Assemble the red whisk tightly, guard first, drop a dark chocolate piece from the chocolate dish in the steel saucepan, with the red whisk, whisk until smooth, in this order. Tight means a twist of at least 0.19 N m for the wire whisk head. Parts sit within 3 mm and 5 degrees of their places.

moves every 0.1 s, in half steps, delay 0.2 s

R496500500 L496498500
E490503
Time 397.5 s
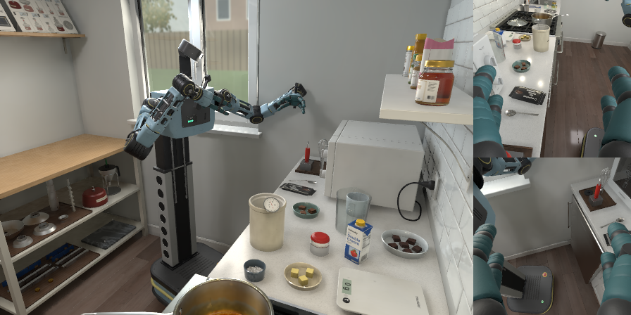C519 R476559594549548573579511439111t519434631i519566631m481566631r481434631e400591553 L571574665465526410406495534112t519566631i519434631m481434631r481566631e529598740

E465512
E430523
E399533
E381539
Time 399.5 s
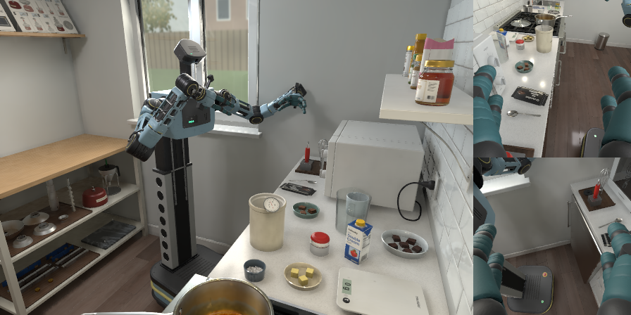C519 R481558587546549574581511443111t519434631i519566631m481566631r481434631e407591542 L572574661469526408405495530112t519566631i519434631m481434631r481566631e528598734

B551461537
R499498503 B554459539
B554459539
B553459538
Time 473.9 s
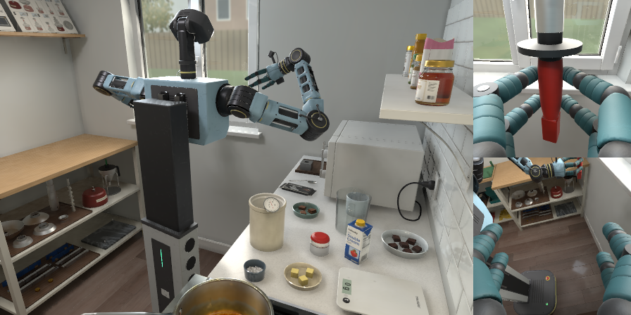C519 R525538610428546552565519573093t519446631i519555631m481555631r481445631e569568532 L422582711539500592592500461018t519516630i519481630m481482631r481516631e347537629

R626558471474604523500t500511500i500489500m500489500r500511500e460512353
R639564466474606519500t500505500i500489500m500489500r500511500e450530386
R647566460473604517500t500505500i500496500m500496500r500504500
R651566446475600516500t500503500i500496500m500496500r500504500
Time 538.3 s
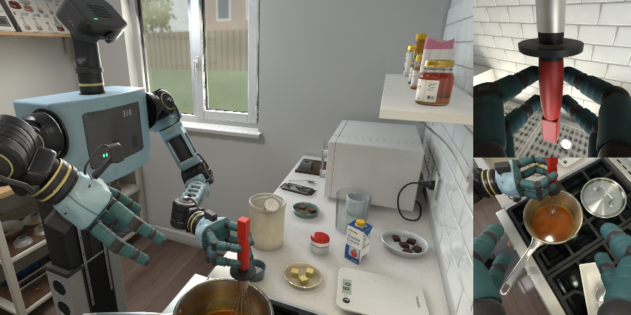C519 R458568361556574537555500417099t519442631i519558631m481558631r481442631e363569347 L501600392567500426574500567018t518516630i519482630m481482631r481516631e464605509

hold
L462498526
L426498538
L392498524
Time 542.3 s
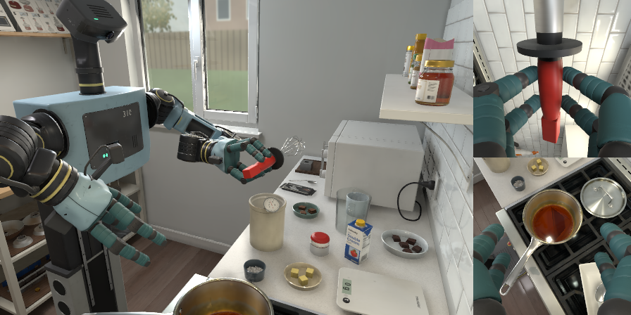C519 R458568361556574537555500417099t519442631i519558631m481558631r481442631e363569347 L519564432586500449491402484018t518515629i519481630m481482631r481515630e490579530

L575526658574476462500
L569528660573478467500
L565530662572478469500i500542473r500460472
L559532662571480472500
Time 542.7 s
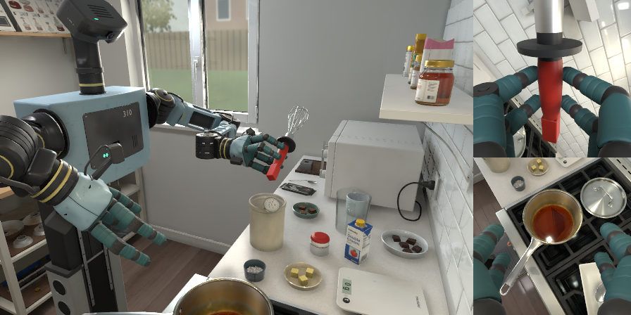C519 R458568361556574537555500417099t519442631i519558631m481558631r481442631e363569347 L529567453591500459477416451018t518515629i519481630m481482631r481515630e486567552

L553532664569482474500
L547532664568482477500
L541534665567484479500
L537534665567484479500
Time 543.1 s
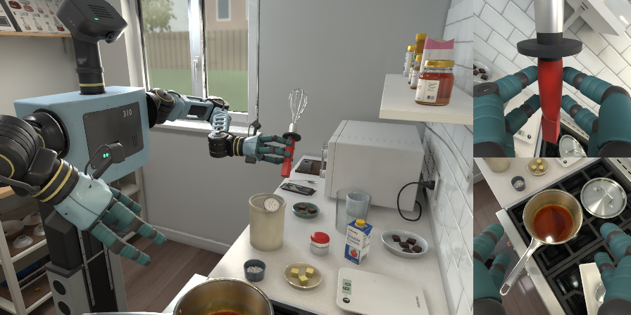C519 R458568362556574537555500417099t519442631i519558631m481558631r481442631e363569347 L539573481595500469473447419018t518515630i519481630m481482631r481515630e473555569

L531534665565486480500
L524534657562488483500
L518532646554490486500
L511526619545492489500e449458517
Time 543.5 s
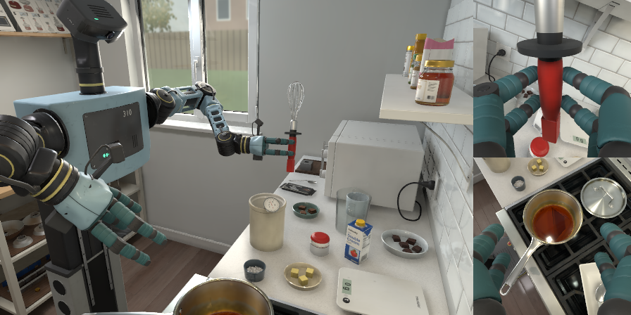C519 R458568362556574537555500417099t519442631i519558631m481558631r481442631e363568347 L544578506597499475475481405018t518515630i519481630m481482631r481515630e460542578

L506518591533494493500e461470511
L502510556
L500506530510498499500
hold
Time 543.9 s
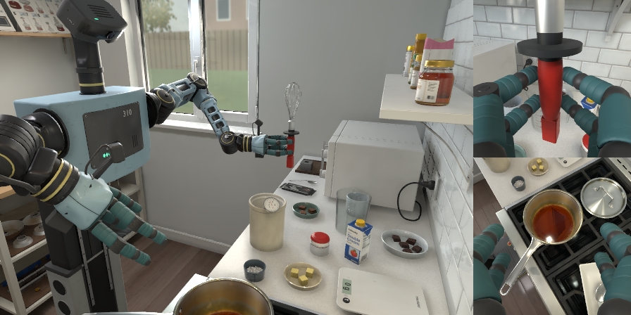C519 R458568362556574537555500417099t519442631i519558631m481558631r481442631e363568347 L545582520597500478478498403018t518515630i519481630m481482631r481515630e453536580

hold
hold
hold
hold
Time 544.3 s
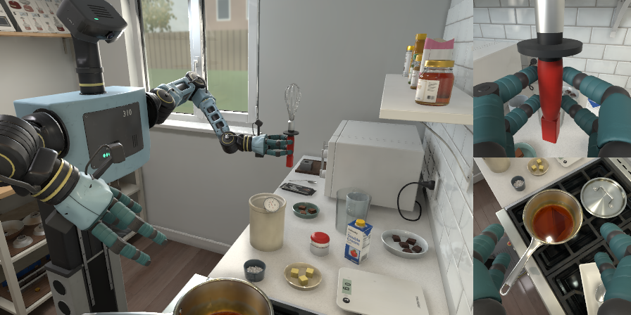C519 R458568362556574537555500417099t519442631i519558631m481558631r481442631e363568347 L546582521598500478478499402018t518515630i519481630m481482631r481515630e453536580

hold
L496498495
hold
hold
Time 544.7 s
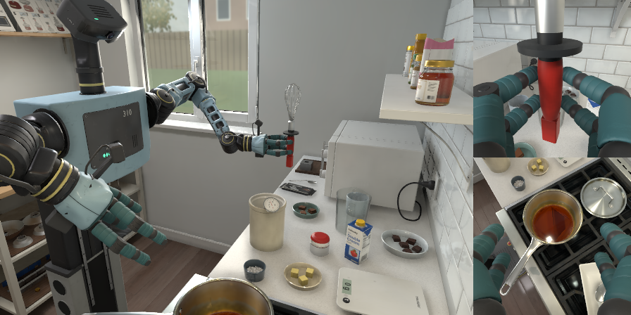C519 R458568362556574537555500417099t519442631i519558631m481558631r481442631e363568347 L546582521598500478478499402018t518515630i519481630m481482631r481515630e453536580

hold
hold
hold
B500502500
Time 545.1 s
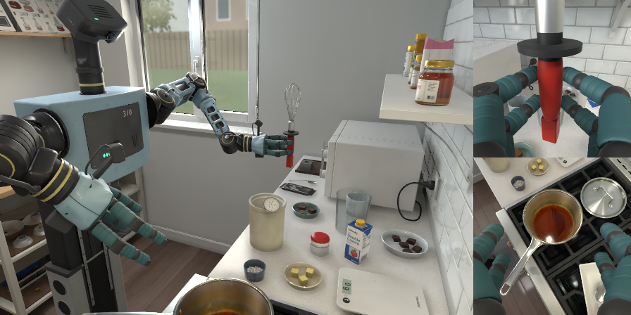C519 R458568362556574537555500417099t519442631i519558631m481558631r481442631e363568347 L545582520598500478478499402018t518515630i519481630m481482631r481515630e453536580

B500507500
B500514500
B500521501
L501500508500500500500 B500528501
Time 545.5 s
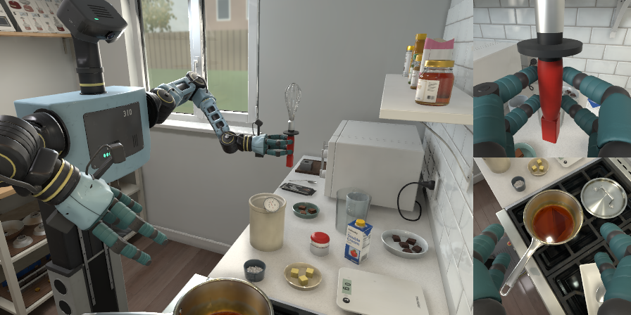C519 R459568364556574537555500417099t519442631i519558631m481558631r481442631e364568349 L546582523598500478478500402018t518515630i519481630m481482631r481515630e454536583

B499535501
B499541500
B499546501
B500550501
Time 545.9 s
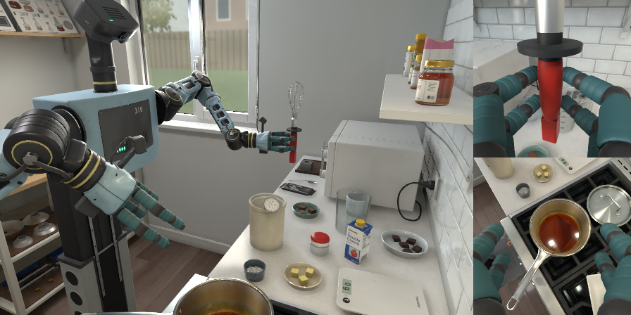C519 R466568379556574537555500417099t519442631i519558631m481558631r481442631e370568362 L553582537598500478478500402018t518515630i519481630m481482631r481515630e460536596

Lt501472485i499542472r499461473 B499555501
B499559501
B499563502
B499566502
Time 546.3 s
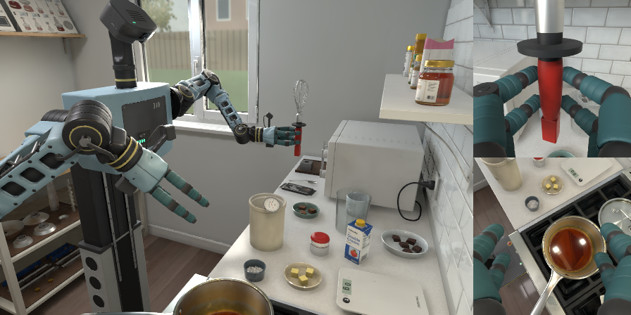C519 R474568397556574537556500417099t519442631i519558631m481558631r481442631e379568382 L561582556598500479479500402018t519515630i519481630m481482631r481516631e468536616

B499568501
B499569501
B500570502
B499570502
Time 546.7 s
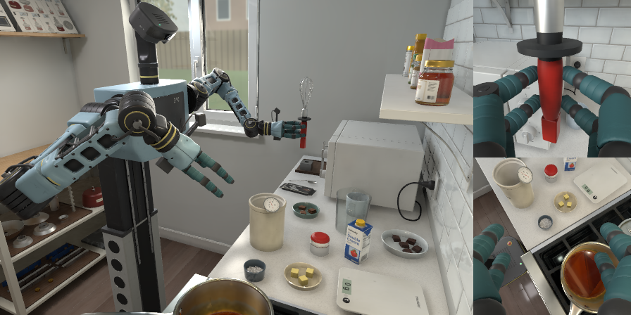C519 R486568424555574537556500417099t519442631i519558631m481558631r481442631e391568408 L572582583598500479479500402018t519515630i519481630m481482631r481516631e479536642

B499569501
B499568501
B499566502
B499563502
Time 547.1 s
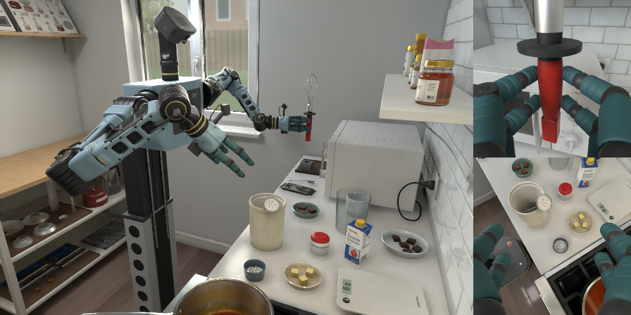C519 R498568451555574537556500417099t519442631i519558631m481558631r481442631e403568434 L583582610598500479479500402018t519515630i519481630m481482631r481516631e490536669

B499559501
B500555501
B500551501
B500546501
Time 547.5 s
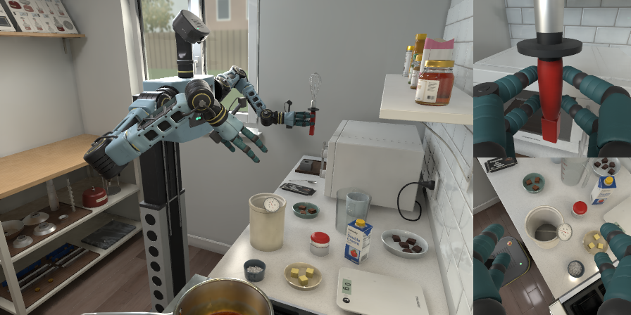C519 R509568477555575538557500418099t519442631i519558631m481558631r481442631e413568457 L593582637598500480480500402018t519515630i519481630m481482631r481516631e499536692

B499540501
B499534501
B499528500
B500521500
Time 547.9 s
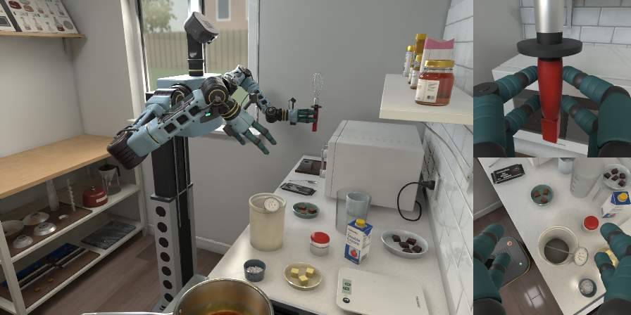C519 R515568490555575538557500418099t519442631i519558631m481558631r481442631e420568473 L599582651598500480480500402018t519515630i519481630m481482631r481516631e505536708

B500514500
B500508500
hold
hold
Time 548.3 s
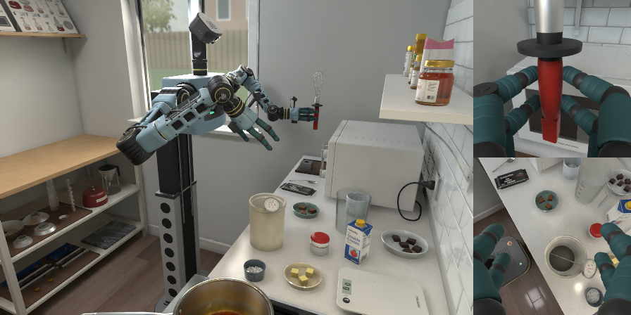C519 R518568496555575538557500418099t519442631i519558631m481558631r481442631e423568479 L602582657598500480480500402018t519515630i519481630m481482631r481516631e508536714

hold
L496498501
hold
hold
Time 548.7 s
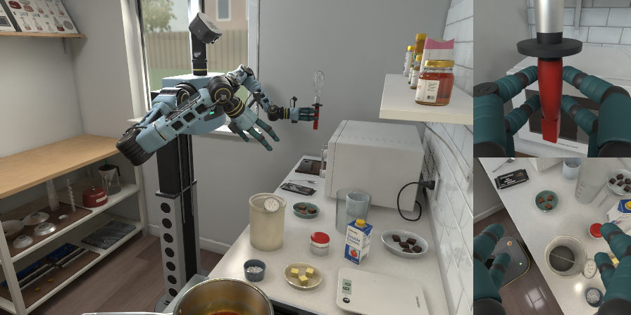C519 R517568496555574538557500418099t519442631i519558631m481558631r481442631e423568479 L601582656598500480480500402018t519515630i519481630m481482631r481516631e508536715

hold
hold
L496502499
L494522500503498501500
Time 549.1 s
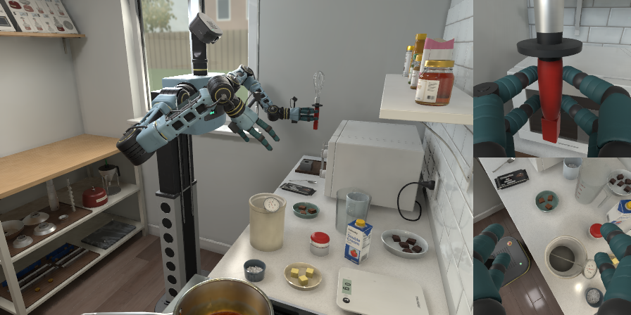C519 R517568496555574538557500418099t519442631i519558631m481558631r481442631e423568479 L601582656598500480480500402018t519515630i519481630m481482631r481516631e508536715

L490548501507498502500
L484582503509496503500
L480612502514494504500
L477632501514492504500
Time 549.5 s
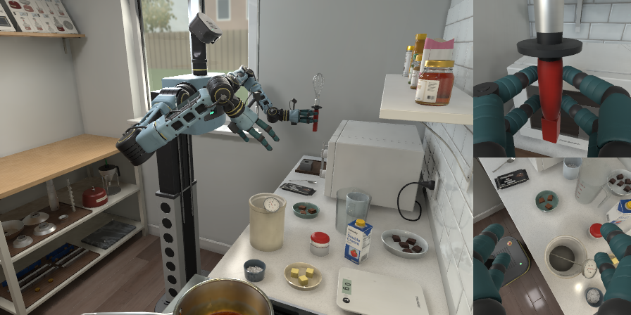C519 R517568496555574538557500418099t519442631i519558631m481558631r481442631e423568479 L600588656598501481481502402018t519515630i519481630m481482631r481516631e511539714

L475642502516492505500
L473640502516492505500
L473634502516492505500
L477614501514494504500
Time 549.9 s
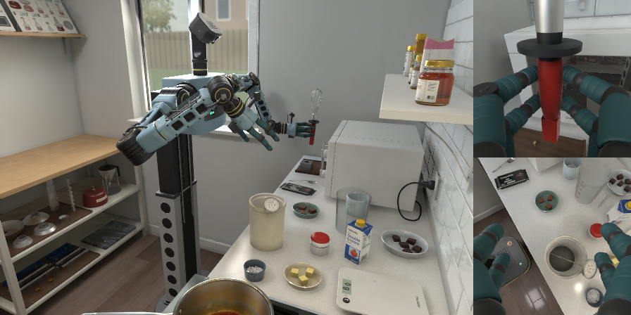C519 R517568496555574538557500418099t519442631i519558631m481558631r481442631e423568479 L598609657599504485485510402018t519515630i519481630m481482631r481516631e519550711

L481588500511494503500
L487554500
L492526501503498503500
hold
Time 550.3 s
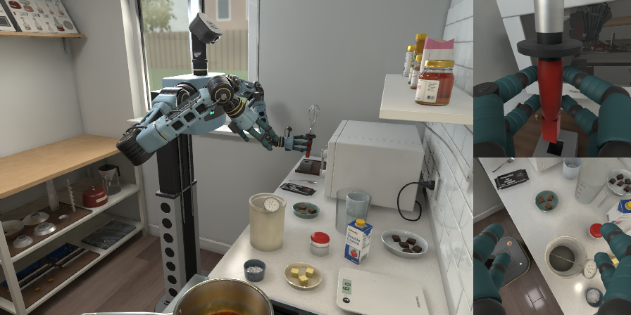C519 R517568496555574538557500418099t519442631i519558631m481558631r481442631e423568479 L595624657599507488488516402018t519515630i519481630m481482631r481516631e523560707

L496502501
hold
Lt499472486i500542471m500543470
hold
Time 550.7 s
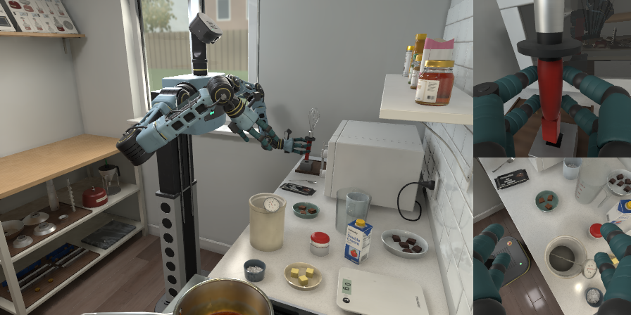C519 R517568496555574538557500418099t519442631i519558631m481558631r481442631e423568479 L594626657599508489488516402018t519515630i519481630m481482631r481516631e523560706

L498502501499500498500
L498504501
L498508501
L498510501499500498500
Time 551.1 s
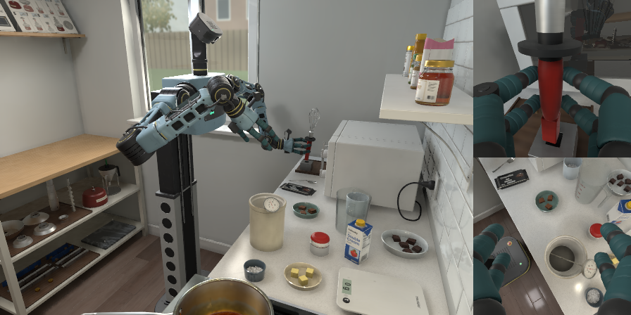C519 R517568496555574538557500418099t519442631i519558631m481558631r481442631e423568479 L595626657599507489488516402018t518516630i519481630m481482631r481516631e523561706

L497512499
L497512499
L499508496
L501504496
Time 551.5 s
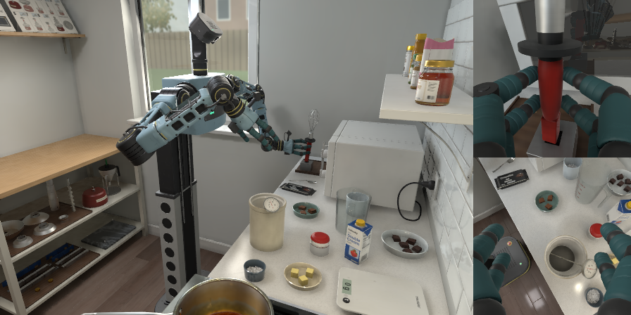C519 R517568496555574538557500418099t519442631i519558631m481558631r481442631e423568479 L595628657599507489488516402018t518516630i519481630m481482631r481516631e524563705

L499500496495500497500
L498500501491500497500
L495502506486500494500
L495502510483500493500
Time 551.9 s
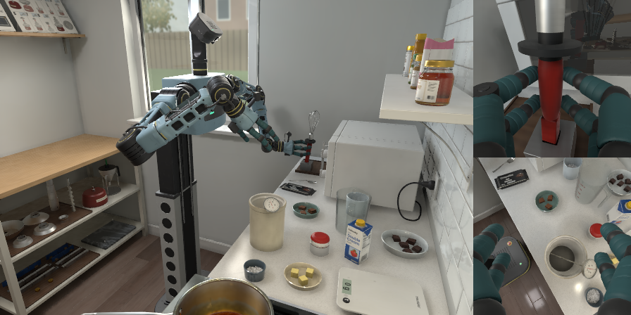C519 R517568496555574538557500418099t519442631i519558631m481558631r481442631e423568479 L595629656599506489488514402018t518516630i519481630m481482631r481515631e524564705

L493506513483500493500
L493508513484500495500
L495510510488500495500
L494510508491500497500
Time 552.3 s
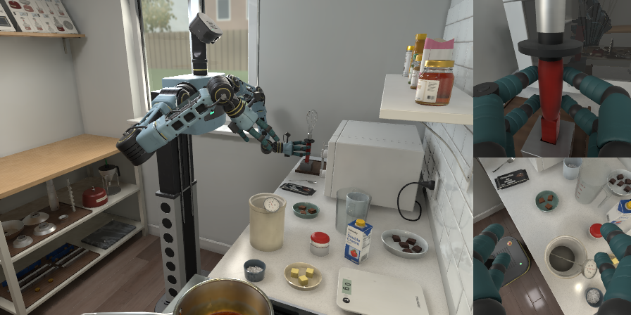C519 R517568496555574538557500418099t519442631i519558631m481558631r481442631e423568479 L594630658599501488488506401018t518516630i519481630m481482631r481516631e524565704

L495512506
L495512506
L497514503
L499514503
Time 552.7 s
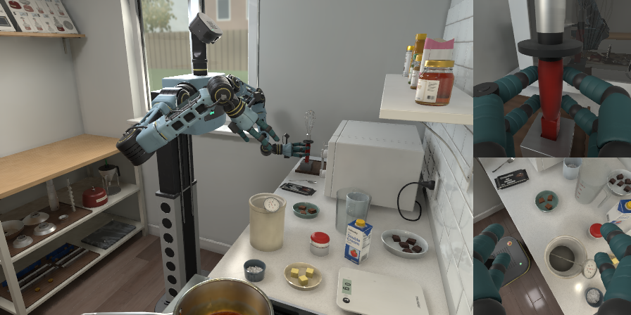C519 R517568496555574538557500418099t519442631i519558631m481558631r481442631e423568479 L594632659599500488488502401018t518516630i519481630m481482631r481516631e525567703

L498514501
L498514501
L498514501
L498514501
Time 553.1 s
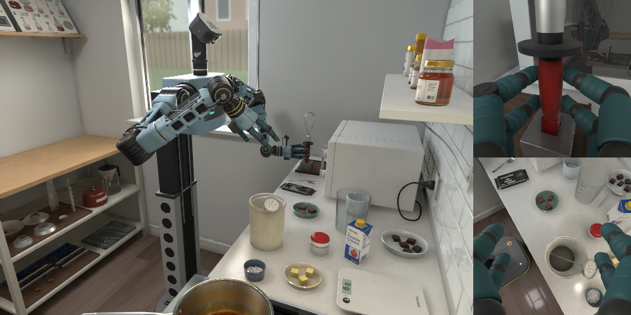C519 R517568496555574538557500418099t519442631i519558631m481558631r481442631e423568479 L594634659599499488488502401018t518516630i519481630m481482631r481516631e525569702

L497514499
L498512501
L498510501
L498508501
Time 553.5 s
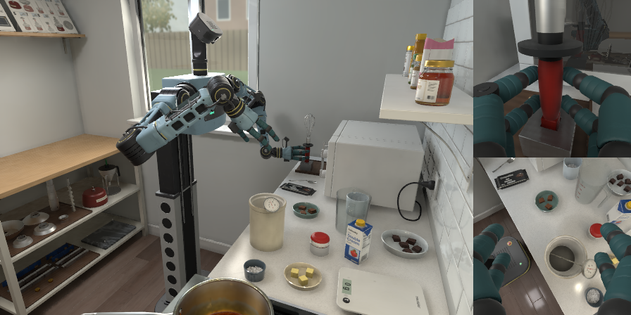C519 R517568496555574538557500418099t519442631i519558631m481558631r481442631e423568479 L594636659599499488488502401018t518516630i519481630m481482631r481516631e525570701

hold
hold
hold
Lt500478490i500534481m500535480r500469483
